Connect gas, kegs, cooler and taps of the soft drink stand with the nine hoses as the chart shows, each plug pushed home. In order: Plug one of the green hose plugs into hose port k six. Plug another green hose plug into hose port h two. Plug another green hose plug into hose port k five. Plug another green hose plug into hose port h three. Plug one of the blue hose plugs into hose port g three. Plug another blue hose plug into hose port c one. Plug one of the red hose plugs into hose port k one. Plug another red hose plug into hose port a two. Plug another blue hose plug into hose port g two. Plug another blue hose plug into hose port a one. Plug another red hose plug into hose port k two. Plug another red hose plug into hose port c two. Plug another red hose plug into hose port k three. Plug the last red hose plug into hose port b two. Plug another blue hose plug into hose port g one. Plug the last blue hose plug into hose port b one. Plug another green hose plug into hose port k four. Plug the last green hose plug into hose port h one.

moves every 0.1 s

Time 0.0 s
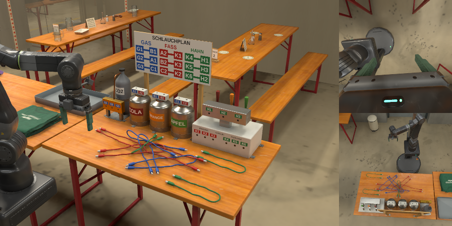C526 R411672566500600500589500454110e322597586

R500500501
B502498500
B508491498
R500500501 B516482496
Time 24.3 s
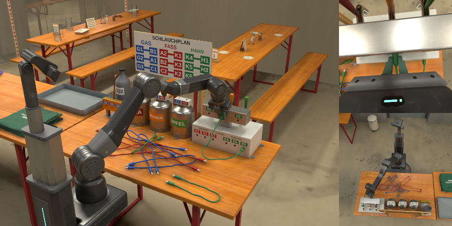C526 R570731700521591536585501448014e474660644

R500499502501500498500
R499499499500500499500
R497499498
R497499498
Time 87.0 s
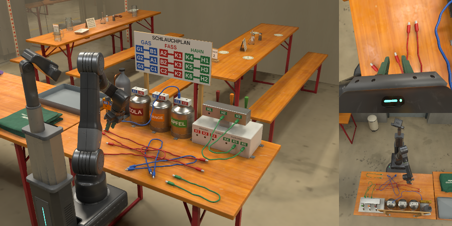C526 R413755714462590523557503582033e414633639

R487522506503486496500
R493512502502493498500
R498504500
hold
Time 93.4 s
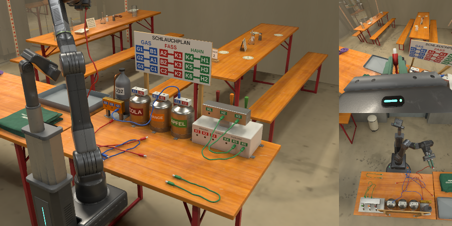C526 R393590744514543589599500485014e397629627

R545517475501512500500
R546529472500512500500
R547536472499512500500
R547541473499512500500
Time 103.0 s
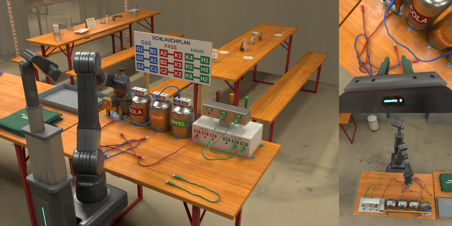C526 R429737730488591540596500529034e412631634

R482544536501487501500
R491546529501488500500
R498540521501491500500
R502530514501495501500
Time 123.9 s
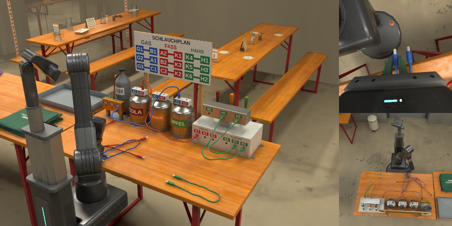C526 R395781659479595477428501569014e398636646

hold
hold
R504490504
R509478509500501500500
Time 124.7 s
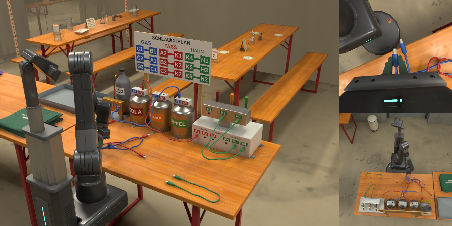C526 R405762669480596479436503577014e405629629

R535444525499520493500
R535444523499522493500
R534443520499524494500
R534444517499525496500
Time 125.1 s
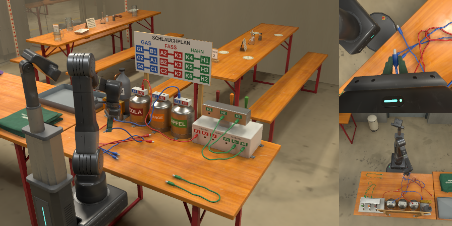C526 R421735679483597485469509595014e409626615

R533444514500526498500
R532444513500527500500
R531444512501528502500
R530446511503529503500
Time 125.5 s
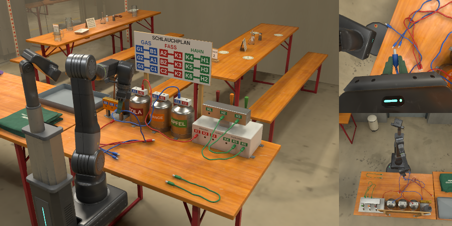C526 R435711685477597494509508599014e410626609

R529446510505529504500
R528446509506529505500
R528447508508528506500
R528448508510528506500
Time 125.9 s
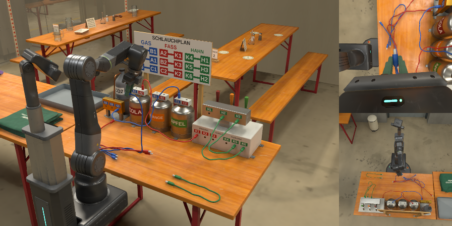C526 R447688689471595516549500587014e410626604

R528447508511528505500
R527447507513527505500
R527447507514527505500
R527446506515527505500
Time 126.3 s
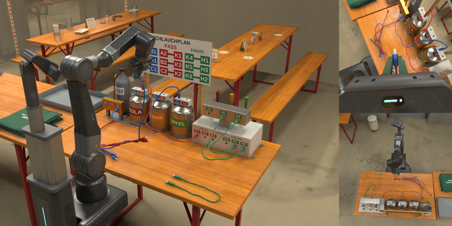C526 R458668691475588541577492564014e408625600

R528446506516526505500
R528445505517526504500
R528444504517526503500
R528443503517525502500
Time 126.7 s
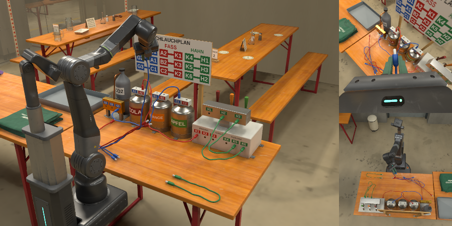C526 R471642693494572570597486522014e405626597

R528442503516525502500
R527441503515525502500
R525439502514524502500
R524439502513523502500
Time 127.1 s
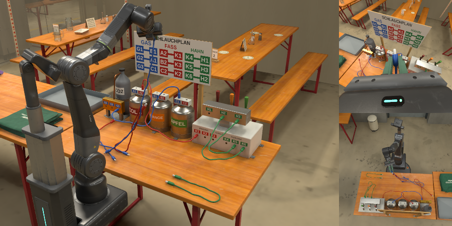C526 R483616694519556581598489484014e404626597

R521438502511522502500
R516438505510522502500
R506441511510521503500
R494451518509518503500
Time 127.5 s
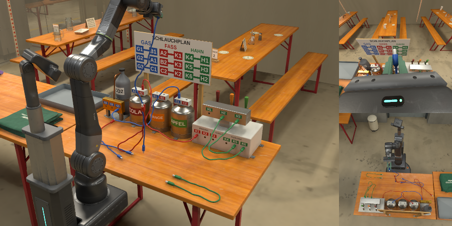C526 R488591697543545578588498453014e410625604

R476483526506511502500
R460518531
R453538529
R453545527
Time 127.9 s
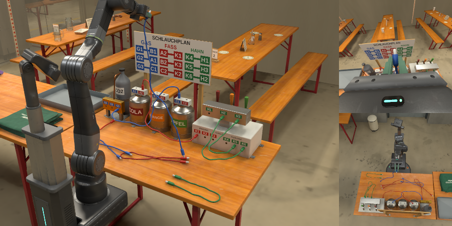C526 R472598710548543577585500447014e408625600

R455548526499500500500
R456551525
R457553525499499501500
R458554524497499502500
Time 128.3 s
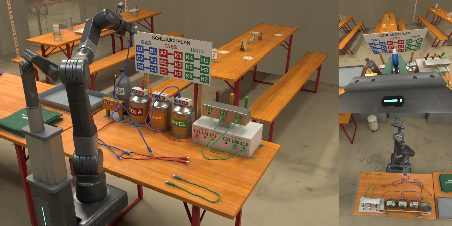C526 R453620721548544576585500447014e407626592

R458556524495499503500
R458558524495500504500
R459560524493500505500
R461560523492499505500
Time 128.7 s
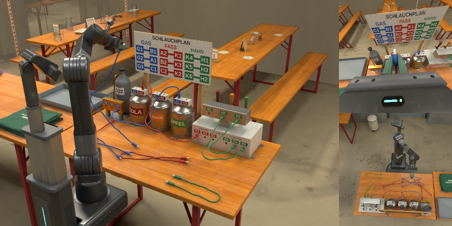C526 R438642730546551573585500447014e408625597

R462562523491499506500
R462562522490500506500
R463563522489500507500
R464564523488499507500
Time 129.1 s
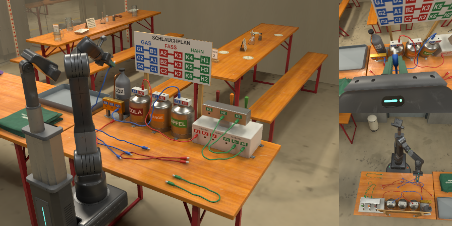C526 R420672741540567563585500447014e406626611

R466564523488499507500
R468564522488500508500
R470564522489500508500
R472565523489500507500
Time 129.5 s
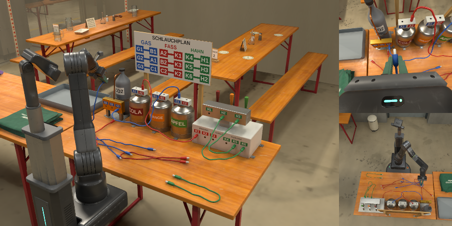C526 R406700752532580550585500447014e399630631

R474566524490500507500
R476566524490500506500
R479566525492499505500
R483566527494499505500
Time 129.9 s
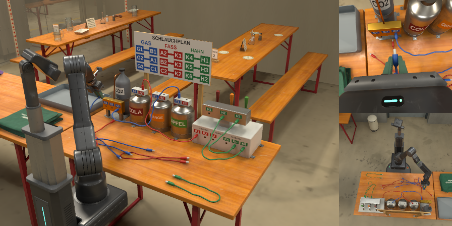C526 R397725761526588540585499447014e392640653

R490565529496500504500
R496562532497500502500
R504553534
R511541534
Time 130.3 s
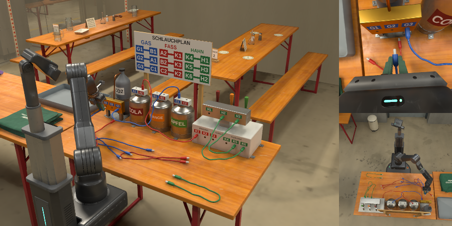C526 R395754777522591534585499447014e388656673

R514525528
R512513521
R508504511
R503500503
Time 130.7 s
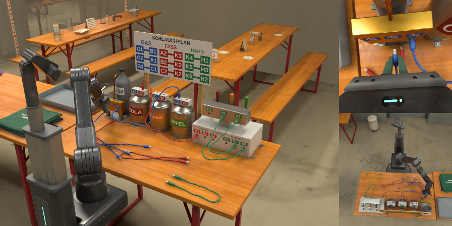C526 R400760785522591535585500447014e390665682

hold
R500498499
hold
hold
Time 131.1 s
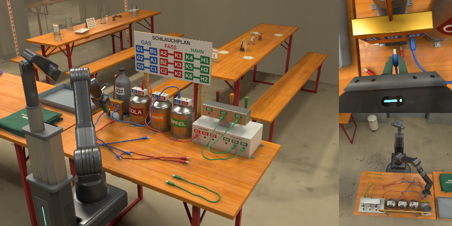C526 R399760785522591535585499447014e389665682

hold
hold
R503498503
R505498508
R506498509
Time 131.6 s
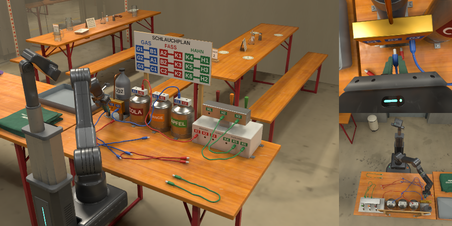C526 R400760787522591535585499448014e390666683

R506499507
R505499506501500500500
R505499506
R504498506501500500500
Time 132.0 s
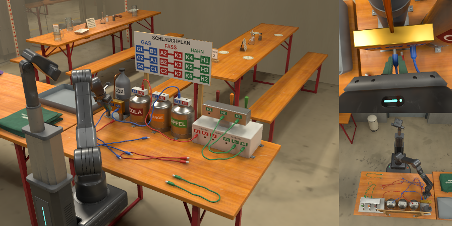C526 R403760790522591536585500448014e391668685

R504499505501500500500
R503499504
R503499504
hold
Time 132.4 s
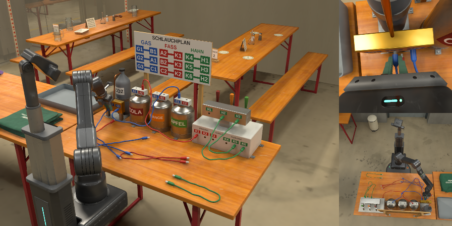C526 R403760791522591536585500447014e391670686

hold
R501499500501500499500
hold
hold
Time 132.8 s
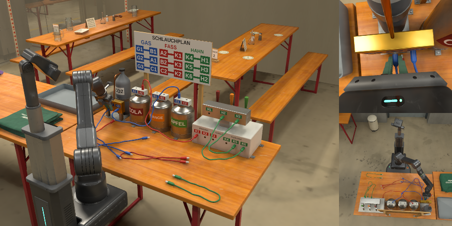C526 R404760792523590536585500447014e391670686

R502499503
R504499505501500500500
R505499507
R506499509
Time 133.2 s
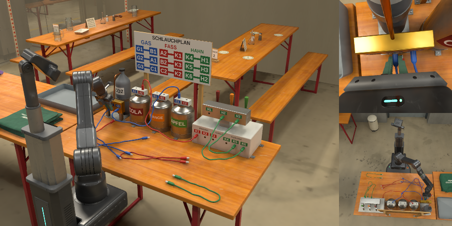C526 R404760793523591536585500447014e391671687

R507499511
R506499509
R506499509
hold
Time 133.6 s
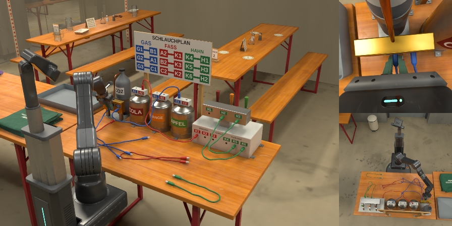C526 R405760793523591535585499447014e392672688

hold
R504499505
R502499502502500500500
R500498499501500500500
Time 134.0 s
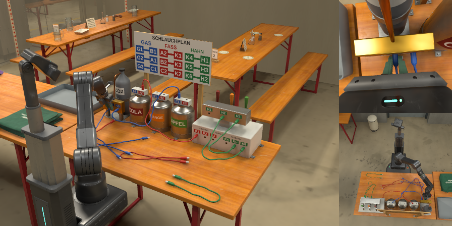C526 R405760793522591535585500447014e392672688

R500498497500500500500
R500498497
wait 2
R500498497500500500515
hold
